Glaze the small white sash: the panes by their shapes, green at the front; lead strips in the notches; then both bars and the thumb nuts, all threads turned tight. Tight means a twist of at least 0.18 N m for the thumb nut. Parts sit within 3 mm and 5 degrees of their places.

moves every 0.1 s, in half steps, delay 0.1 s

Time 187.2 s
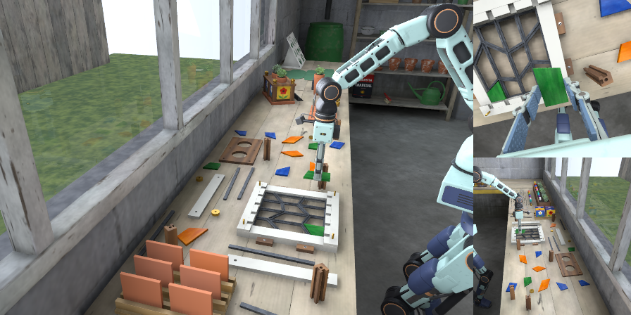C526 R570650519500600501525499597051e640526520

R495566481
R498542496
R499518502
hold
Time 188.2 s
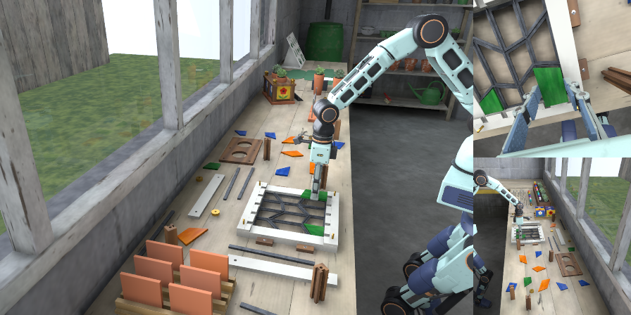C526 R569662516500600500525500597051e634532520

R500524503
R502520501
R500514500
hold
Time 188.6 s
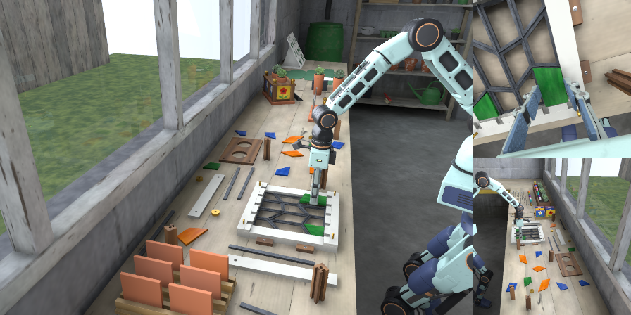C526 R569666517500600500525500597051e632534520

hold
hold
R500500500500500500514
hold
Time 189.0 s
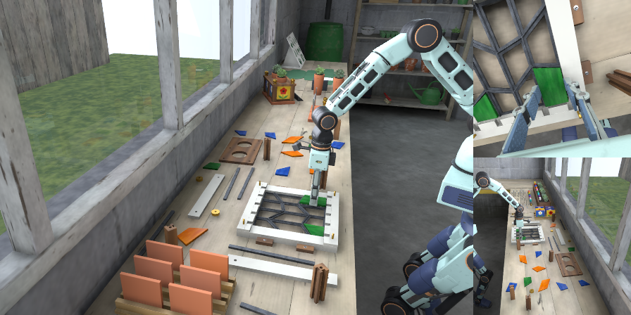C526 R569667517500600500525500597051e632534520

hold
hold
hold
R500494500
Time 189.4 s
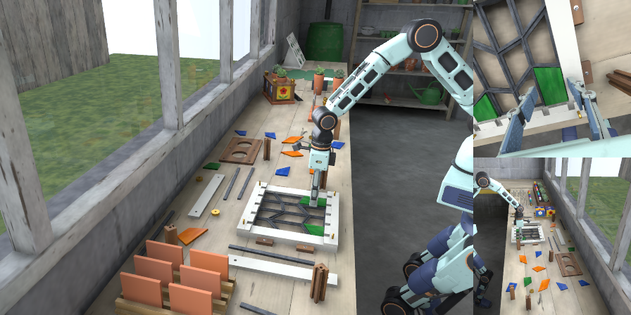C526 R569667517500600500525500597065e632534520

R502480501
R502444510500504500500
R505408519500508500500
R509390533500514500500
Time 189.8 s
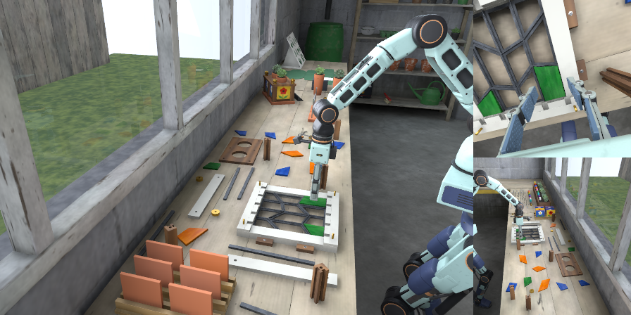C526 R570655519499600500528500596065e638528520

R512392546500520500500
R515402564498534499500
R518420576498546499500
R521454597498564499500
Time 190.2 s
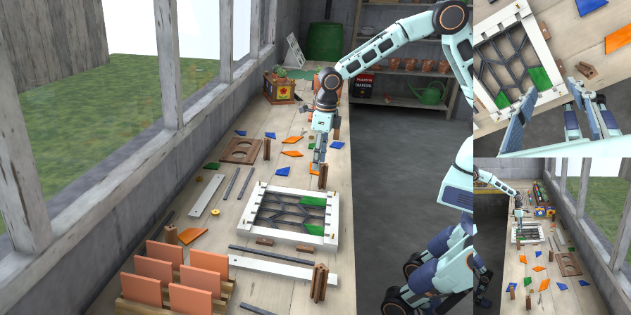C526 R573634532499600500550501586065e650520522

R525492611500580497500
R524524616500588497500
R524544613500586500500
R523552607500580500500
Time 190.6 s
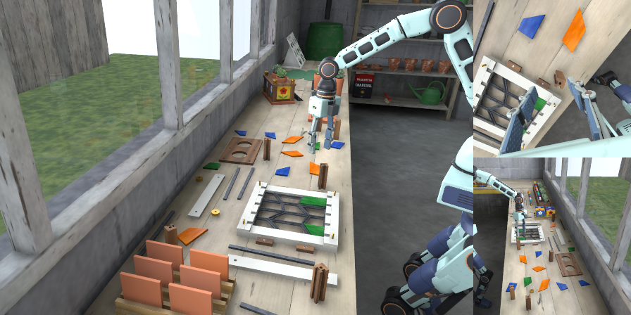C526 R578637556500600500591500541065e649522528

R523556607500576500500
R522560606503568500500e475534547
R521564600503556500500e475538549
R516570572502538501500e471540541
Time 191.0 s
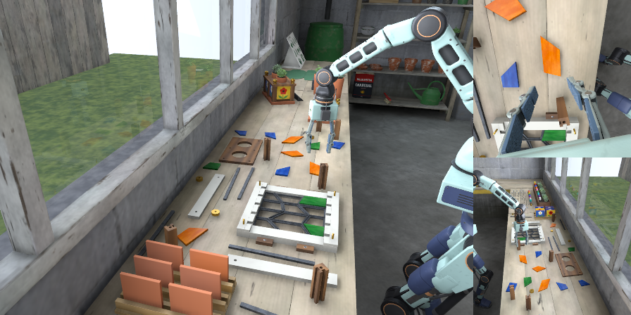C526 R583650578500600500600500491065e643529537

R509574546502522501500
R504560521502508501500
R501540506
R500520500
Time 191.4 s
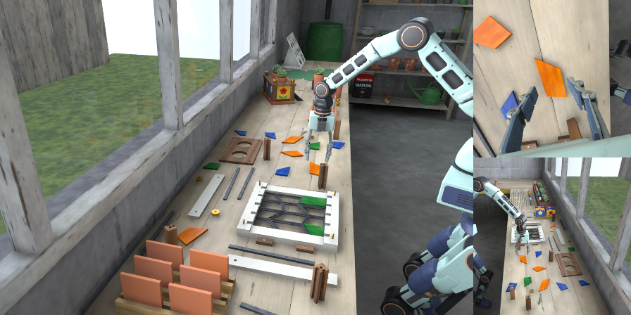C526 R584663585500600500598500481065e638536543

hold
hold
hold
R500506500
R500512500
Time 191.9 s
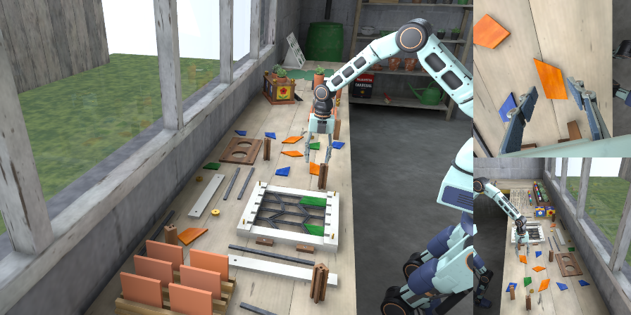C526 R584664585500600500598500481065e638537543

R501522498
R501528498
R501526498
R500520500
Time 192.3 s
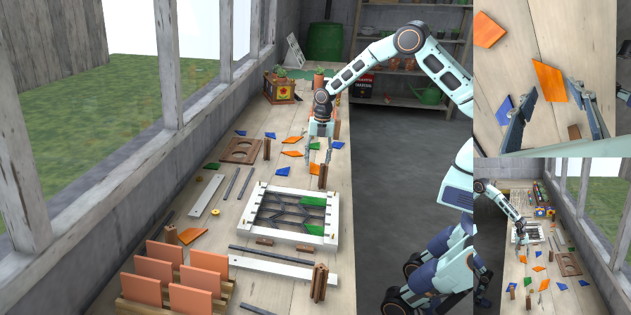C526 R585669584500600500598500481065e636539544

R500514500
R500510500
hold
hold
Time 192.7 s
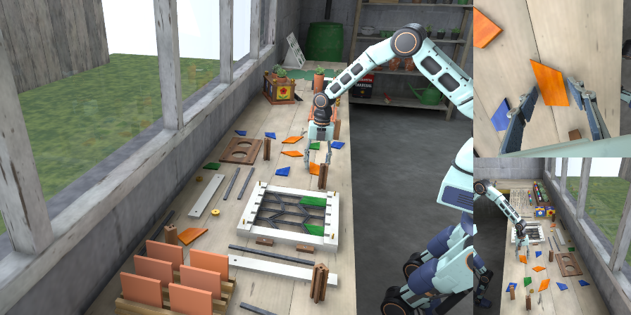C526 R585671584500600500598500481065e635540544

hold
R500500500500500500481
hold
hold
hold
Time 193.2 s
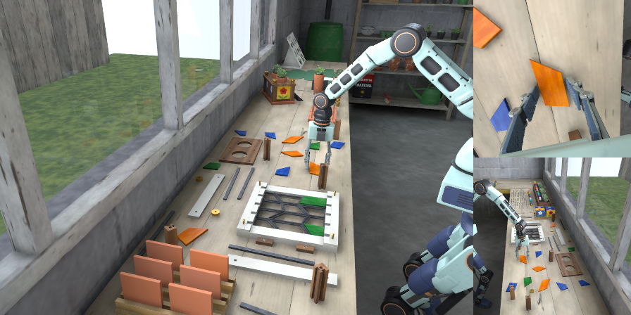C526 R585671584500600500598500481051e635540544

hold
hold
R500496500500500500494
R500490500
R497464495500498500500
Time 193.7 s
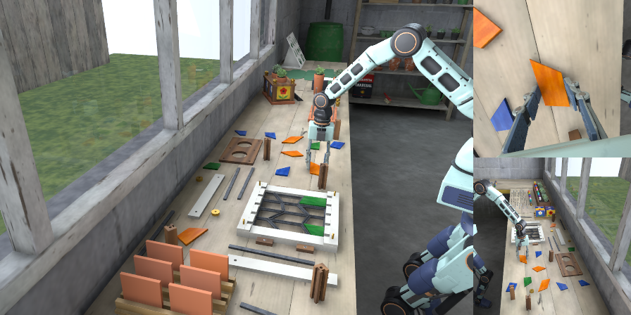C526 R585671584500600500598500481051e635540544

R493426484500496500500
R487400469500490500500
R481394451498484499500
R474402437500478497500
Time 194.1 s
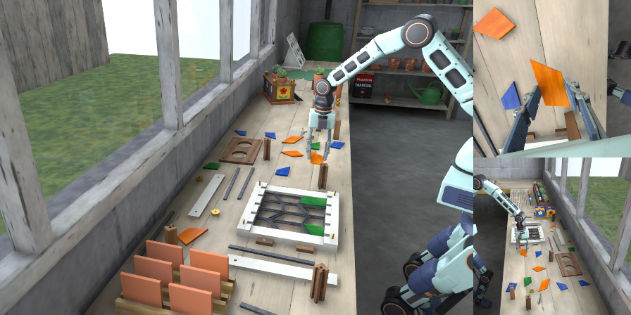C526 R582652578499600500599501488051e642530537

R470406429501474498500
R468418419500466500500
R461440409498456499500
R456466399498446499500
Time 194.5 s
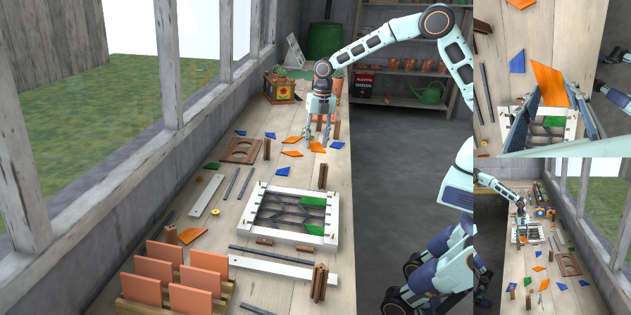C526 R575634560500600500599500514051e646524528

R454492392500440500500
R454510389499438502500
R452520388500436500500
R452524391500436500500
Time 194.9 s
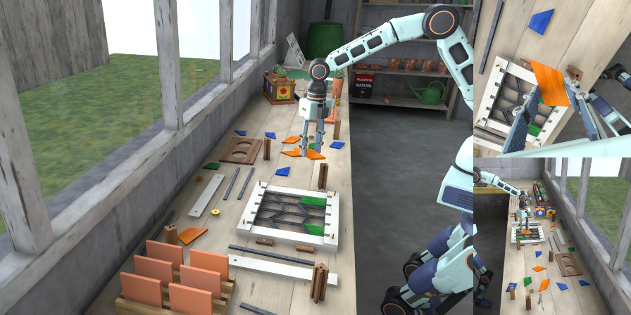C526 R564635537500600501582499557051e642525522

R454526392499438502500
R454526392499442502500
R454526392499446502500
R454532392500450500500
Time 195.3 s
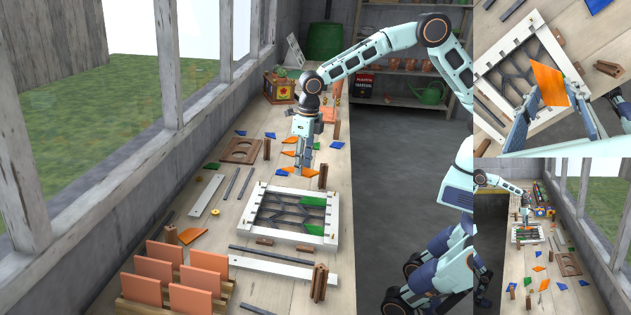C526 R554641513500600500549499587051e633532516

R456542399499458502500
R465556417499470502500
R478570445499482502500
R488568470499492502500
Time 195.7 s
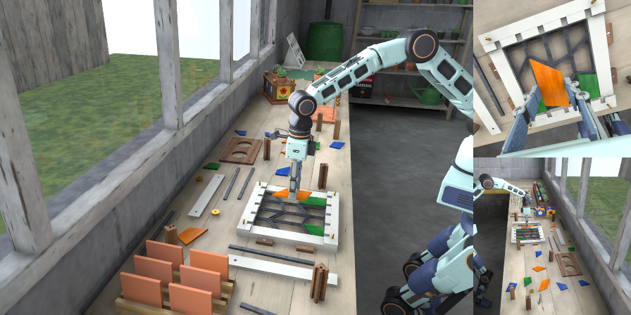C526 R547653495501600501526499596051e624542510

R495550491
R498528499
R502510501
R500502500500500500500
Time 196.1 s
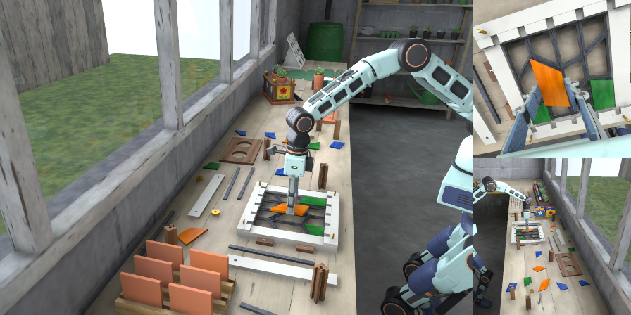C526 R546661494500600500525500597051e621546509

hold
hold
R500508500
R500516500
R500524500
